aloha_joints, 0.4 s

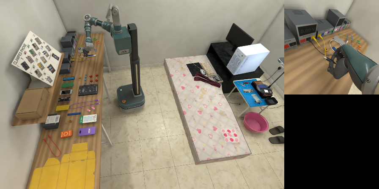R joints 100 43 -121 126 -124 97 -16, 462 -183 119, 22 7 -97, 31 -95 0, 0, tips 18 37 105, 19 55 108, 7 45 62, -10 43 55, -22 42 50. Torso joints 704. Base. Camera 194 1417 1305, -15 -58 -80, -96 27 -1
[1.744, 0.751, -2.120, 2.207, -2.170, 1.689, -0.287, 0.00, 0.018, 0.037, 0.105, 0.019, 0.055, 0.108, 0.007, 0.045, 0.062, -0.010, 0.043, 0.055, -0.022, 0.042, 0.050, 0.704, 0.000, 0.000, 0.000]

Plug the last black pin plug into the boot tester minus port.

[1.598, 0.552, -2.048, 1.810, -2.044, 1.692, -0.179, 0.00, 0.020, 0.056, 0.094, 0.023, 0.036, 0.095, 0.007, 0.046, 0.061, -0.010, 0.044, 0.055, -0.022, 0.042, 0.050, 0.704, 0.000, 0.000, 0.000]
